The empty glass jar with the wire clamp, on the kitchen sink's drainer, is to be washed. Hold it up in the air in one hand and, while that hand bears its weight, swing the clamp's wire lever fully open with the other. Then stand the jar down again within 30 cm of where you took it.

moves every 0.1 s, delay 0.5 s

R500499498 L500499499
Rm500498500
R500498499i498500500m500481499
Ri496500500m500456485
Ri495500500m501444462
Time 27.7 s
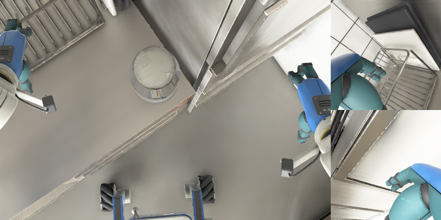C584 R563731274500600500492500600096t515488623i521606624m504606625e614698183 L437739297500600500507500400096t515512623i521394624m504394625e387739228

Rm502457456
Rm502480467
hold
Ri499502499m501498493
Rt500501500i499498500m500500495
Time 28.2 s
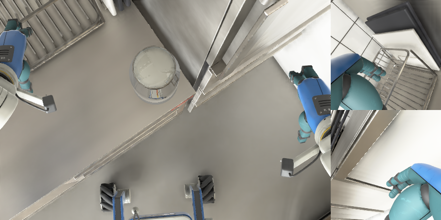C584 R563731274500600500492500600077t515488623i517605624m505554601e614698183 L437740297500600500507500400096t515512623i521394624m504394625e387739228

R502501496501499502500t500511501i499487501 L502501498500500498500
R504504493501498505500t500514501 L507505499501500494500
R507508489501496508500t500515501 L512509500501500490500
R510512486501495511500t500513500i500492499 L516513500501501487500
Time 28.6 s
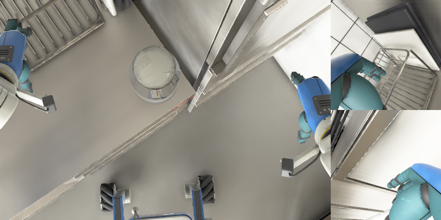C584 R563731274500600500492500600071t515488623i516604624m506543578e614698183 L437740297500600500507500400096t515512623i521394624m504394625e387739228

R510516485501494513500t500513500i500490500e539586527 L519515501501501485500
R512520485500494513500t500513500i500489500e528596530 L520516501501501484500
R512524487500495513500t500512500i500488500e515592523 L519518501501500483500
R498526494500495513500t500510500i500489500e504565514 L518518501501500483500
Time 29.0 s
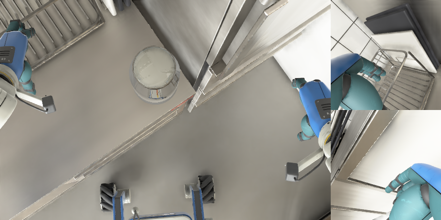C584 R564732272493600501490498599051t515501624i515591626m506544574e621706184 L440742297508600501507500400096t515512623i521394624m504394625e387742228

R480524501499497512500t500508500i500494500 L518518500501501483500
R465516503498500508500t500501500i500495500 L517519500501501483500
R457507502499502505500t500502500 L515519501501500483500
R460503499499504501500t500502499i500494499 L513517501501500486500
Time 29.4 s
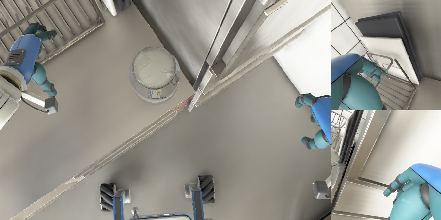C584 R568741266474596502482493598031t515516624i515579626m506544574e634745195 L449749298530595502506500400096t515512623i521394624m504394625e385752227

R464502497499505499500t500501500i500499500 L513514500501501488500
R470501496499506498500t500501500e492458506 L512512500501501489500
R476501496498506497500e490476519 L511511500501500489500
R479500496499506496500e488498535 L510511500501500490500
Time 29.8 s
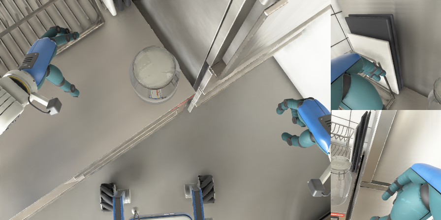C584 R556749268461592500482492598021t515521624i515571626m506544574e634750197 L458757299552585502505499400096t515512623i521394624m504394625e385765224

R479501496499507495500e485508545 L510511501500500491500
R477501496499508494500e477508553 L513512501500500490500
R474501495498509491500e469499557 L516515501501501487500
R473501494498510490500e464489553 L519519501501501484500
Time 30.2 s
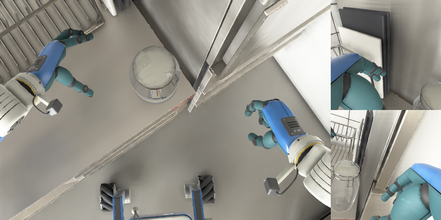C584 R542750267465594500490496599019t515523624i515570626m506544574e631734201 L465763299568574503504500400096t515512623i521394624m504394625e386774222

R475500494499509490500e464485544 L520519500501501482500
R481499494500507492500e470487531 L519516500501500484500
R488499495500505494500e479488519 L518512499501500487500
R494499496500504496500e487491511 L514507499501500491500
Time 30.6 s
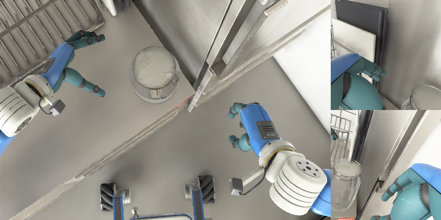C584 R534751266473596501500499600019t515523624i515570626m506544574e622737222 L471768300577564502503499400096t515512623i521394624m504394625e389784220

L508502499
hold
hold
hold
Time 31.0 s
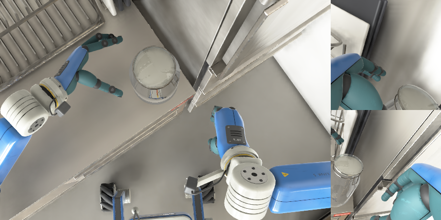C584 R525752264486599502512499599019t515523624i515570626m506544574e610730237 L479775301590544502503500400096t515512623i521394624m504394625e395797216

hold
hold
R500498498 L500497498
R500497498 L501497497
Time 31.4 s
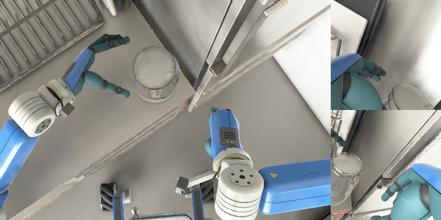C584 R525752264487599503513499599019t515523624i515570626m506544574e608729238 L481776301591541502503500400096t515512623i521394624m504394625e396799215

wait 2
R500499498 L500499499
hold
L506504500
L514510500
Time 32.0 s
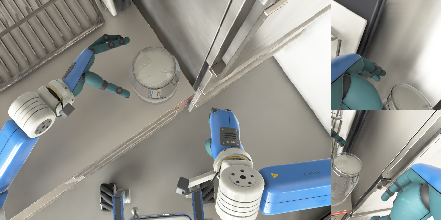C584 R525752264487599503513499599019t515523624i515570626m506544574e608729238 L481776300591541502503500400096t515512623i521394624m504394625e396799215

L523515501
L529517501
L528515501
L523511500
L516506499
